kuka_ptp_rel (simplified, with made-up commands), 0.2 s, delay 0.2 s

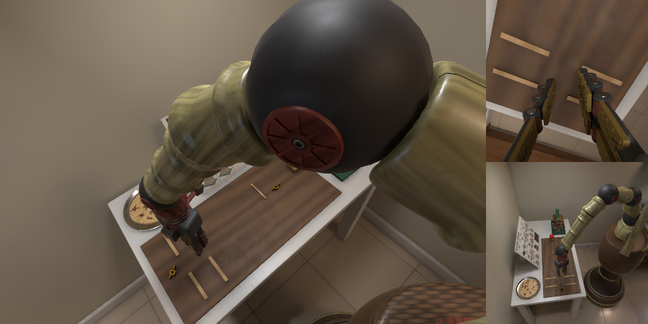R joints -60 28 34 82 0 36 -93, 331 526 103, 0 0 -100, -44 -90 0, 31. Torso joints 255. Camera 47 335 801, 62 6 -78, -1 -100 -8

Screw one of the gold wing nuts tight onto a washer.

PTP_REL {A1 -2.10, A2 2.27, A3 -0.72, A4 -2.33, A5 -0.01, A6 0.70, A7 -1.29}
